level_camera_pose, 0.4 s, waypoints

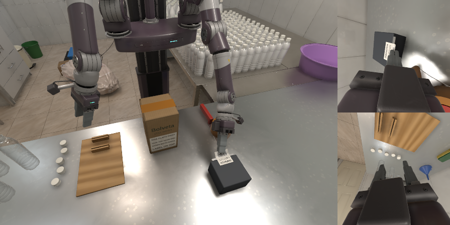R -320 439 410, -35 92 -16, 69 14 -71, 50. L 215 598 373, -11 67 -74, -19 71 68, 0. Base. Camera 690, -1 71 71, 100 1 0
R420610352465592484569514429050 L554650343489567426481571568000 B500500500

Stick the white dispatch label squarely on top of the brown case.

L553651344489567427481571568000
